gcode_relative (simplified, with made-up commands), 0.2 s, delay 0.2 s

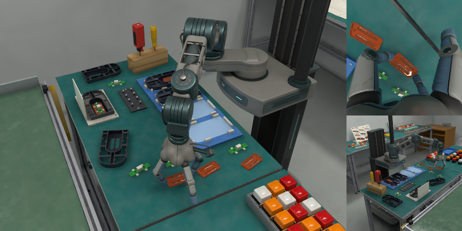R 558 297 846, 1 0 -100, 100 -8 1, 74, tips 0 -46 157, 113 0 146, 0 47 158, -111 0 148. Base. Camera 913 941 1675, -37 -69 -62, -88 47 -1

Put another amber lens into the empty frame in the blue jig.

G91 G1 X-23.2 Y-37.0 Z2.3 A0.0 B0.0 C0.0 S59.5
